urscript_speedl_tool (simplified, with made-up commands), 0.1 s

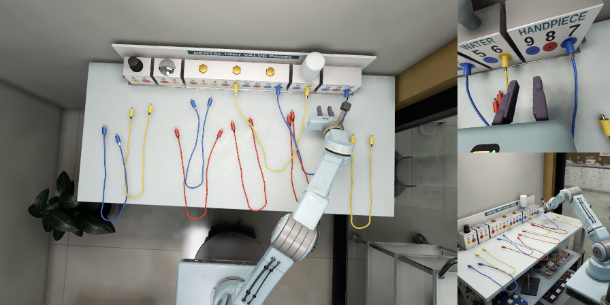R 343 1171 251, 3 60 80, 100 1 -5, 25. Base. Camera 1264, 0 100 9, 100 0 0

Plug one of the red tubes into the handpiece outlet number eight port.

speedl(in_tool([-0.064, -0.186, -0.047, 0.16, -0.08, -0.12]), a=5)
rq_move(166)
set_base([0.000, 0.000, 0.00])
